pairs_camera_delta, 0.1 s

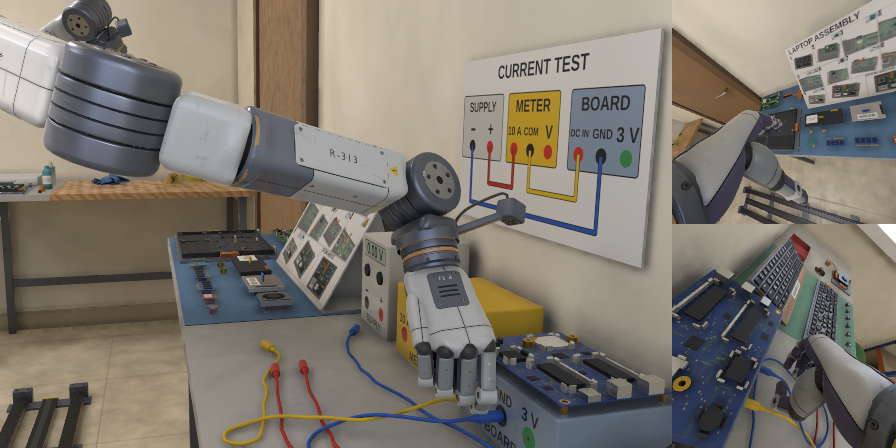R 131 181 672, 5 95 32, 19 30 -93, 11, tips 17 29 107, 18 65 108, 6 44 75, -10 40 66, -21 39 60. L -383 -203 1320, -1 99 16, -70 10 -71, 96, tips 15 12 123, 21 -106 124, 4 -106 125, -13 -107 122, -28 -104 102. Base. Camera 1138, 1 -99 -16

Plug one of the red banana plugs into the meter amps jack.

R: position x=-12 y=-7 z=+12 rotation rx=+0.2 ry=-8.7 rz=-2.3 grip=+1 thumb thumb_x=+0 thumb_y=-1 thumb_z=+0 index index_x=+0 index_y=+0 index_z=+0 middle middle_x=+0 middle_y=-1 middle_z=-1 ring ring_x=+0 ring_y=+0 ring_z=+0 little little_x=+0 little_y=+0 little_z=+0 | L: position x=+0 y=+0 z=+0
